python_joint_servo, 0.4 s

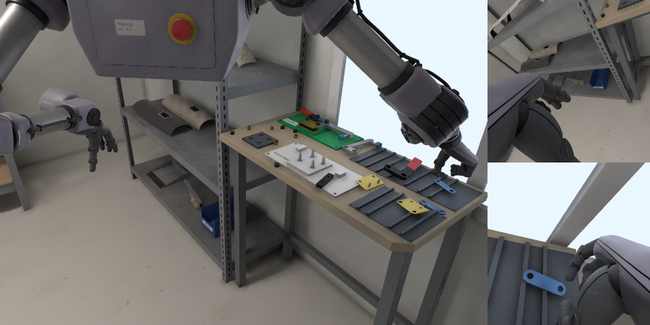R joints -18 51 79 18 -55 85, 318 -690 54, 1 8 -100, 27 -96 -7, 14, tips 15 26 108, 23 67 110, 5 43 74, -11 40 66, -27 37 59. L joints -59 14 139 -2 -44 16, 180 300 116, 0 0 -100, -100 0 0, 96, tips 15 12 123, 26 -105 124, 5 -106 125, -16 -106 122, -40 -102 103. Torso joints 629. Base. Camera -690 -243 628, 86 13 -49, 15 -99 0
right.servo_j([-0.319, 0.885, 1.386, 0.307, -0.956, 1.481])
right.gripper.move(0.014)
right.move_thumb(0.015, 0.026, 0.108)
right.move_index(0.023, 0.067, 0.110)
right.move_middle(0.005, 0.043, 0.074)
right.move_ring(-0.011, 0.040, 0.066)
right.move_little(-0.027, 0.037, 0.059)
left.servo_j([-1.034, 0.245, 2.434, -0.040, -0.760, 0.273])
left.gripper.move(0.096)
left.move_thumb(0.015, 0.012, 0.123)
left.move_index(0.026, -0.105, 0.124)
left.move_middle(0.005, -0.106, 0.125)
left.move_ring(-0.016, -0.106, 0.122)
left.move_little(-0.040, -0.102, 0.103)
torso.move(0.629)
base.move(0.000, 0.000, 0.000)

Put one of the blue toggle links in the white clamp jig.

right.servo_j([-0.287, 0.866, 1.337, 0.297, -0.950, 1.466])
right.gripper.move(0.015)
right.move_thumb(0.015, 0.025, 0.108)
left.servo_j([-1.033, 0.244, 2.434, -0.040, -0.761, 0.273])
